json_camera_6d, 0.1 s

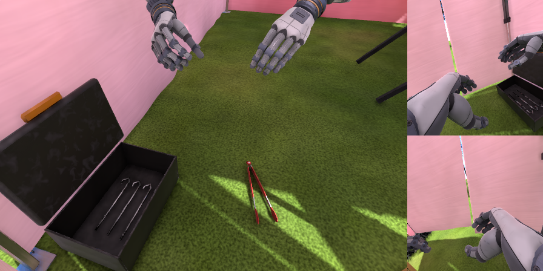R -26 -184 523, 69 72 -4, -48 41 -77, 41, tips 15 19 124, 21 75 125, 4 75 125, -12 76 122, -27 78 109. L 137 -175 549, -45 72 52, 41 -35 84, 71, tips 15 -4 125, 21 -90 126, 4 -90 125, -12 -91 122, -28 -93 108. Camera 760, 1 -74 -67
{"right": {"position": [-0.026, -0.184, 0.523], "rotation": [0.541, -0.553, -0.633, -0.480, 0.415, -0.773], "gripper": 0.041, "thumb": [0.015, 0.019, 0.124], "index": [0.021, 0.075, 0.125], "middle": [0.004, 0.075, 0.125], "ring": [-0.012, 0.076, 0.122], "little": [-0.027, 0.078, 0.109]}, "left": {"position": [0.137, -0.175, 0.549], "rotation": [-0.790, -0.597, 0.140, 0.414, -0.351, 0.840], "gripper": 0.071, "thumb": [0.015, -0.004, 0.125], "index": [0.021, -0.090, 0.126], "middle": [0.004, -0.090, 0.125], "ring": [-0.012, -0.091, 0.122], "little": [-0.028, -0.093, 0.108]}}

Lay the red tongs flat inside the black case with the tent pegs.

{"right": {"position": [-0.018, -0.177, 0.516], "rotation": [0.610, -0.564, -0.557, -0.341, 0.448, -0.826], "gripper": 0.042, "thumb": [0.015, 0.019, 0.124], "index": [0.021, 0.076, 0.126], "middle": [0.004, 0.075, 0.125], "ring": [-0.012, 0.076, 0.122], "little": [-0.027, 0.078, 0.109]}, "left": {"position": [0.147, -0.169, 0.556], "rotation": [-0.794, -0.556, 0.247, 0.500, -0.363, 0.786], "gripper": 0.071, "thumb": [0.015, -0.004, 0.125], "index": [0.021, -0.090, 0.126], "middle": [0.004, -0.090, 0.125], "ring": [-0.013, -0.091, 0.122], "little": [-0.028, -0.093, 0.108]}}
